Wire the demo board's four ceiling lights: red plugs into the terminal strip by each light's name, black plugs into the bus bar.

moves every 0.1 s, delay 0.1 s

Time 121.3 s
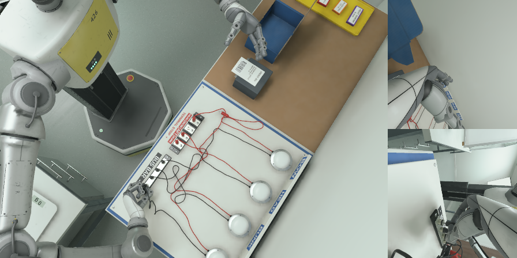C579 R462760247546562564418501558000t519544622i518566623m507548568r489547560e391681210 L545691352487491401408465516104t509510633i525388635m506387635r489387631e492743461

R499506501t504538474i508465473
R499507501t504539474
R499509501t504538474m500500499r500500499
R498511501t504537475
Rt505537474i508464474
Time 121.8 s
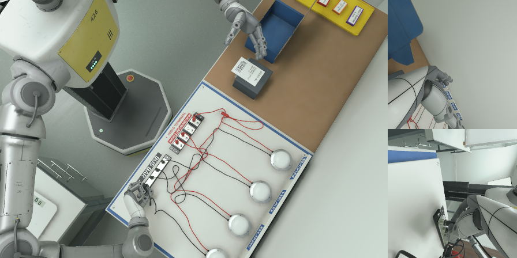C579 R463763247546561564418501558000t519546622i519567622m507548568r489546561e392682210 L545691352487491401408465516104t509510633i525388635m506387635r489387631e492743461

Rt505537474
R498504501t505537475
R498501501t505537475
R498499501t505537475
R498497501t505537474
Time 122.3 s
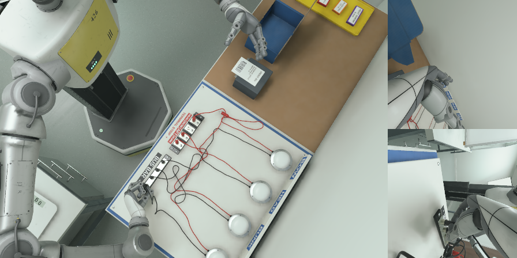C579 R463763247546562564418501558000t519546622i519567622m507548568r489546560e392682210 L545691352487491401408465516104t509510633i525388635m506387635r489387631e492744461

Rt505537474
Rt505537474
Rt505537474
Rt505537474
Rt505537474
Rt505536474
Rt504531481i506469481
Rt501513494i502487494
R498498501t500499500i499500500
Ri500501500
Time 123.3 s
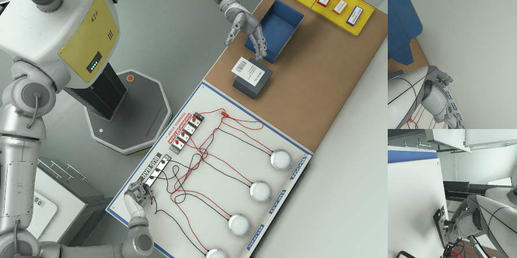C579 R462763247546561564418501558000t519546622i519567623m507548568r489546560e392682210 L545691351487491401408465516104t509510633i525388635m506387635r489387631e492743461

Ri500502500
Rt500500499
Rt500499499i500503499
Rt499493499i499507500m500499503r500499503
Rt498487499m500499507r500499506
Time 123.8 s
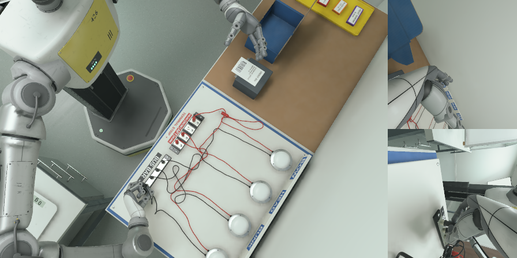C579 R462762247546562564418501558002t518541622i518572622m507548568r489546561e392682210 L545691352487491401408465516104t509510633i525388635m506387635r489387631e492743461

Rt498488500i499504501m500498508r500499506
Rt499494501i500500501m500499508r500499506
Ri500498501m500500505r500499505
Ri500497500m500501504r500499504
hold
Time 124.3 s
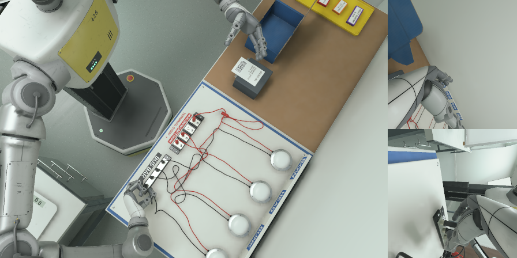C579 R462762247546562564418501558013t516531622i518574624m507547578r489544569e392682210 L545691352487491401408465516104t509510633i525388635m506387635r489387631e492743461

R499499500i500497500
R496495497
R493490493i500498500
R492482490500501502500
R494475491499503504500i500499500
R503469500498506508500
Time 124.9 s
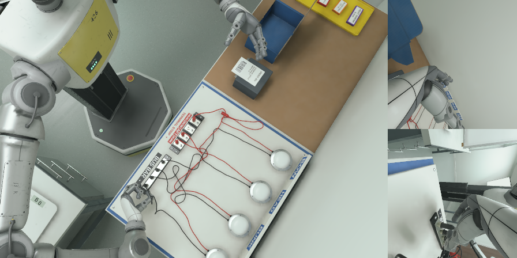C579 R460757244546563563419499559012t516531623i518571624m507547580r489544571e388677210 L545691351487491401408465516104t509510633i525388635m506387635r489387631e492743461

R513467512497508512500
R521472520497509514500e514488499 Le501501499
R526479525497510515500e521492499
R529487528497510515500
R530493530497510515500
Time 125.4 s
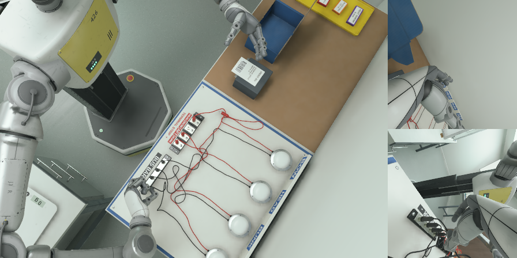C579 R468744250539575553430487570012t516531623i518571624m507547580r489544571e392671209 L545691352487491401408465516104t509510633i525388635m506387635r489387631e492744461

R531497530497511515500
R531498530497511514500
R531498530497511514500
R531499529497511514500
R531499529497510514500
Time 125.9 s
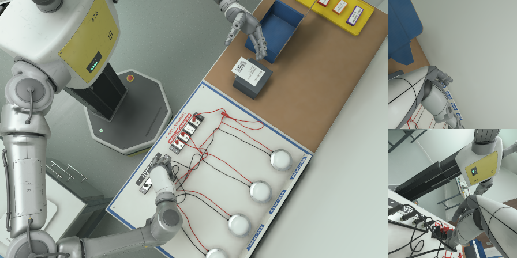C579 R484743265525587542451474584012t516531623i518571624m507547580r489544571e410674210 L545691352487491401408465516104t509510633i525388635m506387635r489387631e493744461

R531499529497510515500
R531499529497511515500e543500512
R531499529497511514500e542499514
R530499529496511514500e541499517 Le499498499
R530499529496510514500
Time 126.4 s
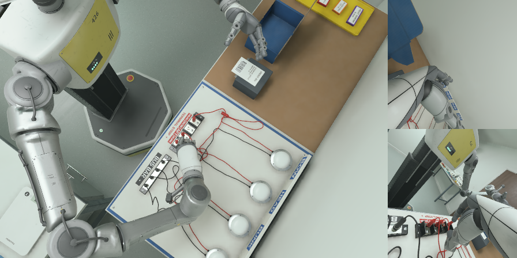C579 R501743281506594533477469592012t516531623i518571624m507547580r489544571e432674216 L545691352487491401408465516104t509510633i525388635m506387635r489387631e493744461

R531499529497510514500
R531501528497511514500
R531500527496511514500
R531501527497511514500
R530506527497511513500
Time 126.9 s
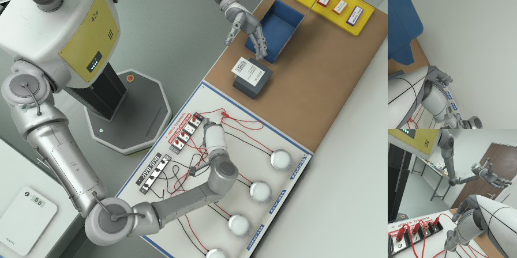C579 R518744296484595527504473596012t516531623i518571624m507547580r489544571e454674228 L545691352487491401408465516104t509510633i525388635m506387635r489387631e492744461

R528512526496510513500
R525519522496510514500
R521524518497511514500
R516526514497511514500
R513525510496511514500
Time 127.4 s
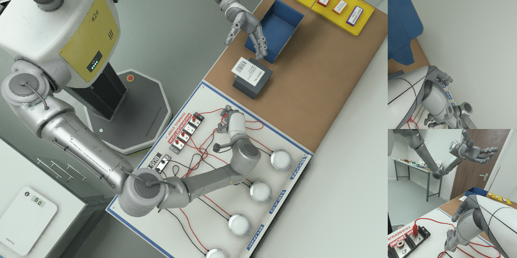C579 R532751309463589527529484594012t516531623i518571624m507547580r489544571e471680245 L545691352487491401408465516104t509510633i525388635m506387635r489387631e492744461

R510522508497510513500
R507518506497509511500
R505513504498507508500
R503509503498504505500
R501505502499502502500
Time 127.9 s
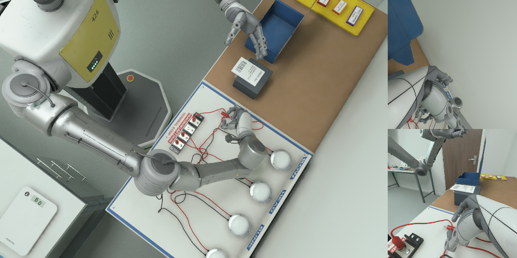C579 R538763315447579530548499588012t516531623i518571624m507547580r489544571e479690259 L545691352487491401408465516104t509510633i525388635m506387635r489387631e492744461

hold
R498499500500500500500
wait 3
R498499499
R498500498
R498500497
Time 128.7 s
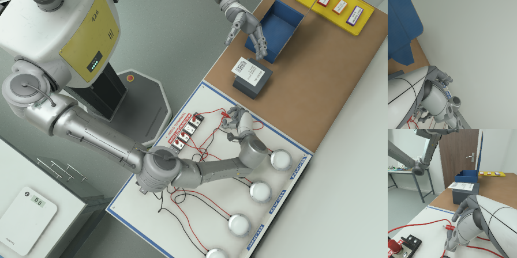C579 R538763315446579530549500587012t516531623i518571624m507547580r489544571e479691259 L545691352487491401408465516104t509510633i525388635m506387635r489387631e492744461

hold
R498499499
hold
hold
R498505506
R498512512
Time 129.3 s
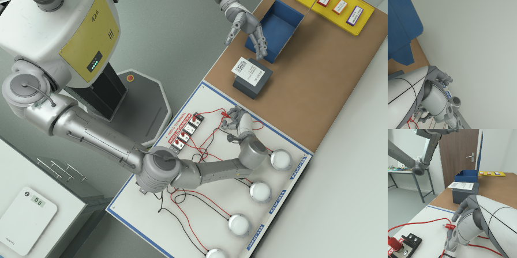C579 R538764314446579530549500587012t516531623i518571624m507547580r489544571e479691259 L545691352487491401408465516104t509510633i525388635m506387635r489387631e492744461

R498516513
R499516509
R498514505
R498510502
R498505501
